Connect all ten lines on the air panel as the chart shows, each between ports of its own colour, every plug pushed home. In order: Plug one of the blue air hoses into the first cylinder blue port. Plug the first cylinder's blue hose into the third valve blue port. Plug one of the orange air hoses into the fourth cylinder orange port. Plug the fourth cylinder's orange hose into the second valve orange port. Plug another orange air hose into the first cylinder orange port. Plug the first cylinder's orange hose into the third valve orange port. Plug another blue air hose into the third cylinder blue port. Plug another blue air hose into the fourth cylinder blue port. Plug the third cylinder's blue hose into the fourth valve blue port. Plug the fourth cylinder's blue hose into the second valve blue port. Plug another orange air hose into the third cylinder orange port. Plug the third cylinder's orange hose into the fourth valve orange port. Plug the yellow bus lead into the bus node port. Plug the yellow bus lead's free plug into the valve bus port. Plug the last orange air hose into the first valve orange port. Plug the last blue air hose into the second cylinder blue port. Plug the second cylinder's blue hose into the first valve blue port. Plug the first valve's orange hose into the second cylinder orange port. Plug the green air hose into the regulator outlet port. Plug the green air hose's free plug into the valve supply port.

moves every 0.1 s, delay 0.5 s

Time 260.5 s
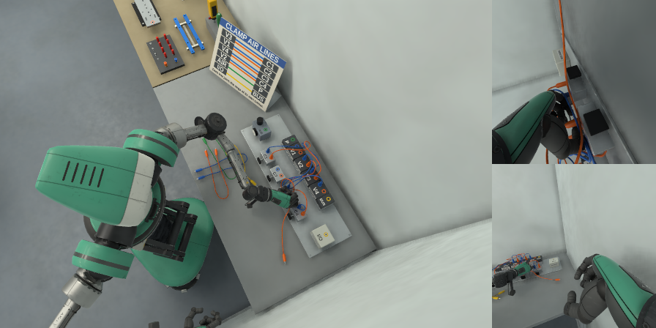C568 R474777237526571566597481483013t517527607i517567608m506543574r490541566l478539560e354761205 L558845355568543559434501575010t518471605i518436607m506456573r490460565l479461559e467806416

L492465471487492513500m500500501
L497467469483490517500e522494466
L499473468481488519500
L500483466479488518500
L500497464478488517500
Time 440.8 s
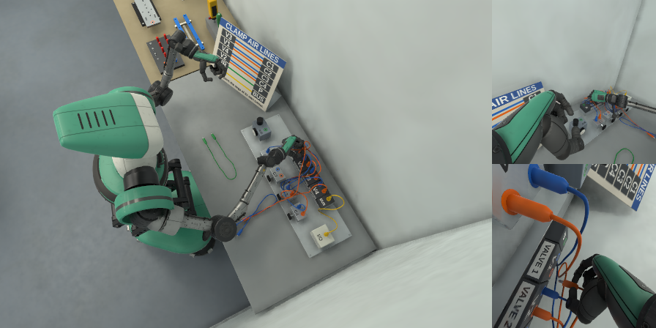C568 R571828399593536495507496600002t517534607i520556609m507546563r490543555l478542551e480808307 L472777455527571435404520482012t517472606i517433608m507456574r490460566l479461559e400824471

R500504500
R500503500
R500501502
R499500503
R499500504
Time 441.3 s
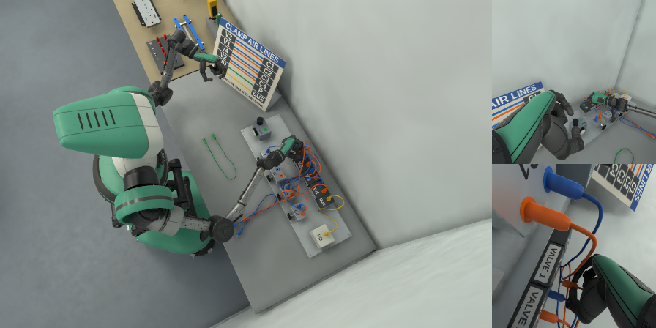C568 R571832399594534495508492599001t517534607i520556609m507546563r490543555l478542551e477813307 L472777455527571435404520482012t517472606i517433608m507456574r490460566l479461559e400824471

R500500504
R500500504
R500499503
hold
R499498500
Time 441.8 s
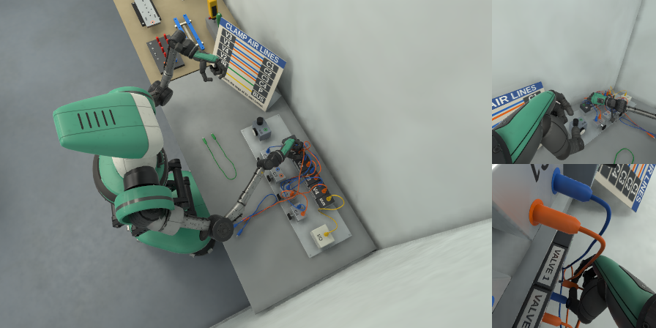C568 R571833400594533496507492599001t517534607i520556609m507546563r490543555l478542551e477813308 L472777455527571435404520482012t517472606i517433608m507456574r490460566l479461559e400824471

hold
hold
hold
hold
hold
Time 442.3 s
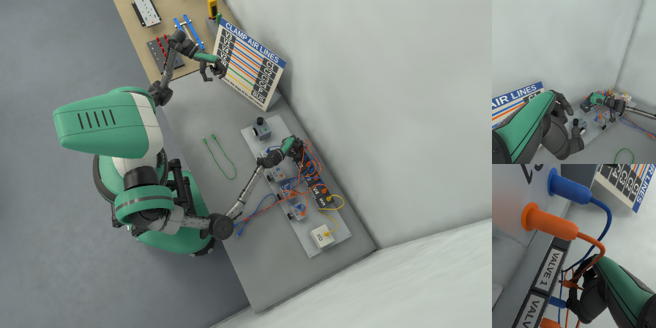C568 R571833401594533495507492599001t517534607i520556609m507546563r490543555l478542551e477813310 L472777455527571435404520482012t517472606i517433608m507456574r490460566l479461559e400824471

R500499500501500501500
R500499500502500501500
hold
R500500499501500501500
R500501500
R500502500
R500504500
R500504500
